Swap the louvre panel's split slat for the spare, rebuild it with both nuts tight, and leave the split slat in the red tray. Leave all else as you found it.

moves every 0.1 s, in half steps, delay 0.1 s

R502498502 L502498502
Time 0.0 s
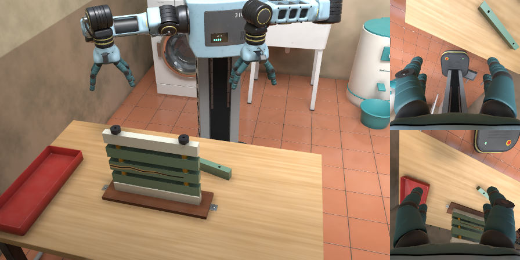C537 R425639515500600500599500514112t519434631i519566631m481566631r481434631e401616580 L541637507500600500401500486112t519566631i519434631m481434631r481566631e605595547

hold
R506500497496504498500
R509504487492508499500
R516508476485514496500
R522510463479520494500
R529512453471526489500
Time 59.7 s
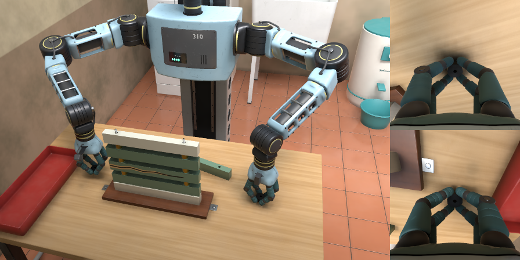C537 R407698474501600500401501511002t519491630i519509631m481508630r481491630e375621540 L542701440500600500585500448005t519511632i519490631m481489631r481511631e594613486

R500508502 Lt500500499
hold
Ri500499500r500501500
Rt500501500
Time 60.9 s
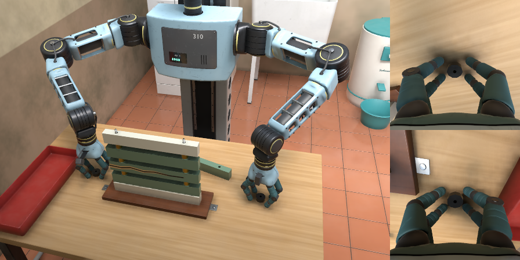C537 R407701474500600499401500512033t519475631i519524632m481524631r481475631e375623540 L542701440500600500585500448038t519527631i519473631m481473631r481527631e594613487

R514388517500512500500m500500501e490458515 L480412498490518505500
R529372529500526500500i500498500m500499500r500501500e490452517 L467404495483538514500m500501500e507486509
R546368535502538500500 L457400491476560523500e525484527
R562374534502552500500 L453404489471576531500
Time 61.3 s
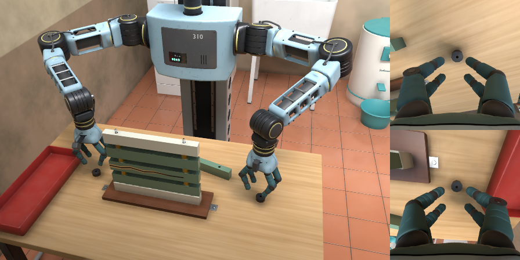C537 R410681477501600499402501521037t519474631i519527631m481527631r481473631e373615544 L538685439495600494577500436037t519527631i519474631m481474631r481526631e598610491

R573380524502562500500 L452410487472584539500
R579386510502570500500e522454461 L452414485475588545500
R582392493502576500500e532450446 L452418485481590548500
R582398477502578500500e545444435 L450418483487590552500
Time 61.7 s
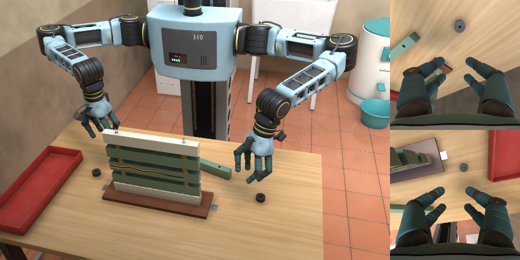C537 R422661480500600499416501555036t519474631i519527631m481526631r481474631e375607540 L528669437467594488537501407037t519527631i519474631m481474631r481526631e602609496

R581404463502580500500 L448416481493586551500
R577408451500582500500 L444414480497576545500
R576412444500582498500 L444414480500562538500
R574414436500580498500 L450426485501542526500
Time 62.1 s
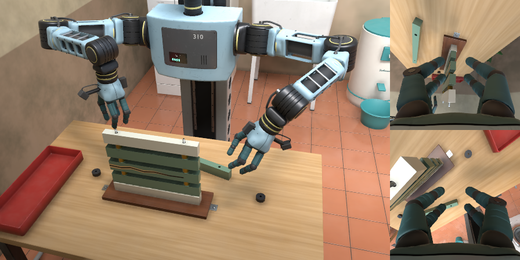C537 R434646475500600500446500584036t519474631i519527631m481526631r481474631e383600530 L520656434443582505493501400037t519527631i519474631m481474631r481526631e599609492

R573418430500578498500 L459442492502524516500
R576424423498574500500 L476466499
R580430419498568500500
R578450421498556500500 L498494502
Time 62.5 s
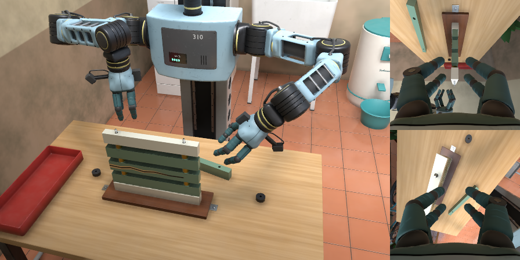C537 R449630461500600500495500600036t519474631i519527631m481526631r481474631e403590516 L512645432436574518473500404037t519527631i519474631m481474631r481526631e592608485

R571474428498544500500 L500498502500500500500
R556510444498532500500
R542542459498522500500
R525576475498514500500
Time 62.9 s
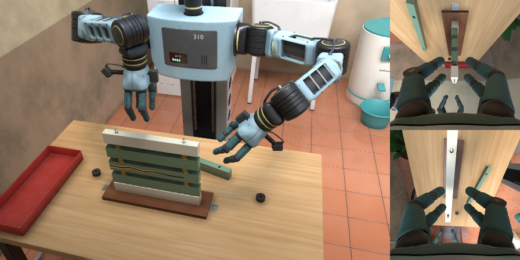C537 R460626449500600501519499598036t519474631i519527631m481526631r481474631e417589510 L513645432435574518473500404037t519527631i519474631m481474631r481526631e592608485

R513596489496510500500
R504592496
R500574502498502498500
R498544504
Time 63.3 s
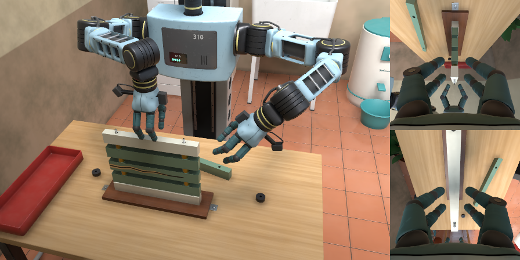C537 R464640446500600500527500596036t519474631i519526631m481526631r481474631e419595508 L513645432436574518473500404037t519527631i519474631m481474631r481526631e592608485

hold
hold
hold
hold
R496500500t500512500i500488500m500488500r500512500
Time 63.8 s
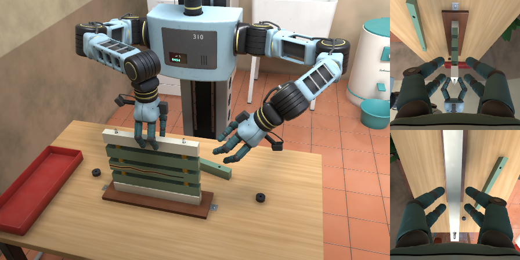C537 R464646446500600500526500596036t519474631i519527631m481526631r481474631e418598507 L513645432435574518473500404037t519527631i519474631m481474631r481526631e592608485

R496502498
Rt500504500i500496500m500496500r500503500
Rt500506498i500489497m500490497r500510497
Rt500513494i500479490m500480491r500520491
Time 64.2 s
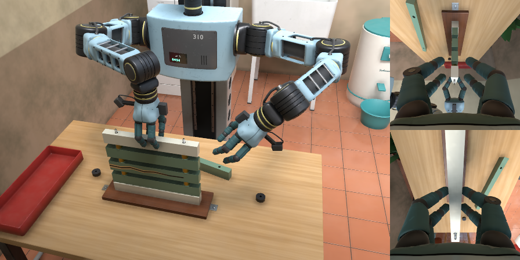C537 R464646445500600500526500596019t519483632i519519632m481518631r481482631e418598507 L513645432436574518473500404037t519527631i519474631m481474631r481526631e592608485

Rt500521490i500469483m500470484r500530484
Rr500529484
hold
Rm500472485r500528485
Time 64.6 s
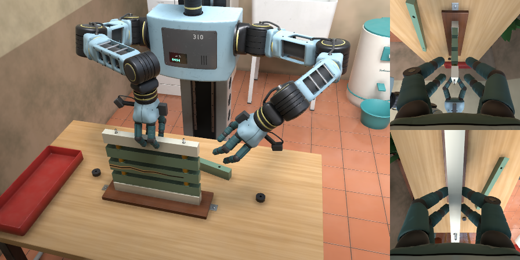C537 R464646445500600500526500596016t519484630i519516631m481516630r481484630e418598507 L513645432436574518473500404037t519527631i519474631m481474631r481526631e592608485

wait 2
R498478504
R498456504
R498430504
R500416504
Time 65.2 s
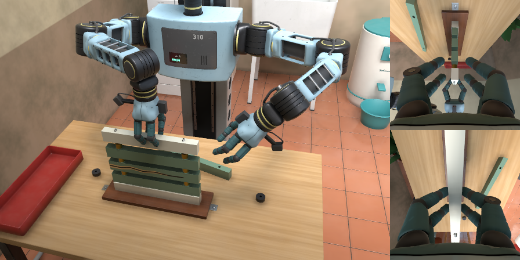C537 R463643445500600500526500596015t519484630i519516631m481516630r481484630e418597507 L513645432436574518473500404037t519527631i519474631m481474631r481526631e592608485

R501424510
R500446522500500502500
R497482547
R494516573
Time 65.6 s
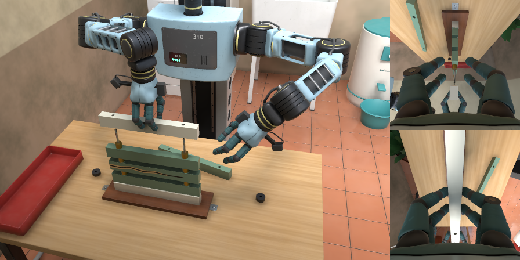C537 R464631447500600500527500596015t519484630i519516631m481516630r481484630e419591509 L513645432435574518473500404037t519527631i519474631m481474631r481526631e592608485

R482552594e411508530
R469580606e399520537
R455604603502500498500e398534541
R444618593e404544544
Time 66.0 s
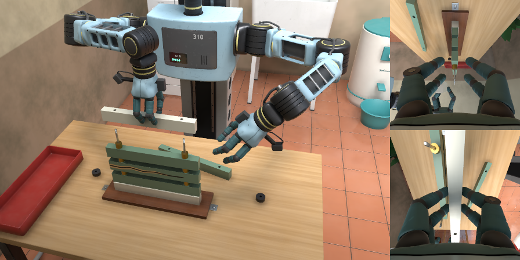C537 R462638460499600499527501596015t519485630i519516631m481516630r481484630e407592513 L513645432435574518473500404037t519527631i519474631m481474631r481526631e592608485

R434628576
R428632560
R425634548
R426636542
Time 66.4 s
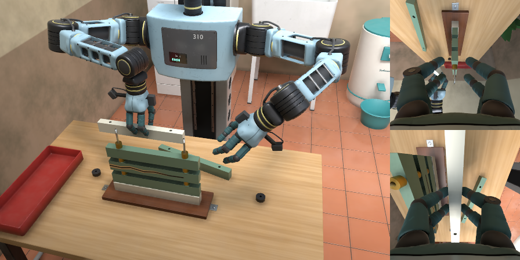C537 R450662474500600499527501596015t519485630i519516631m481516630r481484630e388603523 L513645432435574518473500404037t519527631i519474631m481474631r481526631e592608485

R434638539502500500500
R446634536
R465618528
R482598518
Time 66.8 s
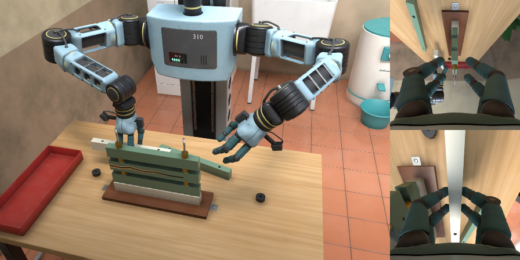C537 R439683480501600500527500596015t519485630i519516631m481516630r481484630e382611528 L512645432436574518473500404037t519527631i519474631m481474631r481526631e592608485

R493570511
R499544506e505516493
R500522502e505504493
hold
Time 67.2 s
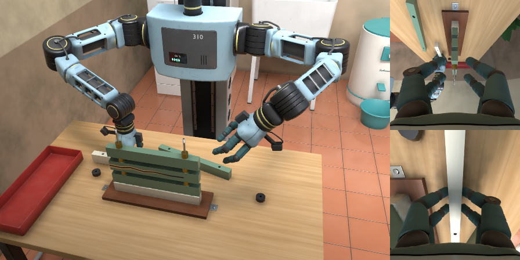C537 R437698482500600501527499596015t519485630i519516631m481516630r481484630e382617528 L512645432436574518473500404037t519527631i519474631m481474631r481526631e592607485

hold
hold
hold
R500500502500500502500t500509497i500484494m500485494r500515494 L479494506
Rt500500501i500500501m500500501r500500501 L455492515
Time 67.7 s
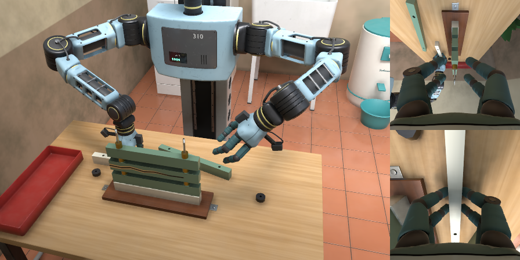C537 R437698482500600500527500596015t519485630i519516631m481516630r481484630e382617528 L513645432436574518473500404037t519527631i519474631m481474631r481526631e592607485

Rt500498500i500502500m500502500r500498500 L420492525
R498496502500500498500t500496500i500504500m500504500r500496500 L397500531
R498478502t500492499i500508499m500508499r500492499 L389516534
R496456502t500491500i500509500m500509500r500491500 L395530531
